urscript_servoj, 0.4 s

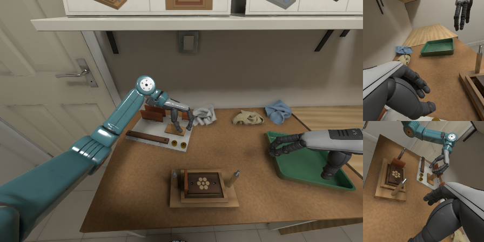R joints 80 82 -54 127 108 -67 -22, 413 -265 192, 0 0 -100, 42 91 0, 96, tips 15 -12 123, 21 106 124, 4 106 125. L joints 63 19 -30 83 80 -90 -10, 539 66 132, -37 -29 -88, -52 85 -6, 19, tips 15 -30 125, 21 -64 126, 4 -64 126. Torso joints 201. Base. Head 11 43. Camera 196 15 499, 72 13 -68, 18 -98 0
servoj([1.3881, 1.4279, -0.9480, 2.2079, 1.8914, -1.1752, -0.3871]) # right
rq_move(0) # right
set_thumb([0.015, -0.012, 0.123]) # right
set_index([0.021, 0.106, 0.124]) # right
set_middle([0.004, 0.106, 0.125]) # right
servoj([1.1062, 0.3323, -0.5171, 1.4563, 1.3943, -1.5727, -0.1665]) # left
rq_move(204) # left
set_thumb([0.015, -0.030, 0.125]) # left
set_index([0.021, -0.064, 0.126]) # left
set_middle([0.004, -0.064, 0.126]) # left
set_torso([0.201])
set_base([0.000, 0.000, 0.0000])
set_head([0.1839, 0.7528])

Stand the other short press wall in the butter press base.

servoj([1.1077, 0.3380, -0.4897, 1.4115, 1.2795, -1.4560, -0.0116]) # left
set_thumb([0.015, -0.029, 0.124]) # left
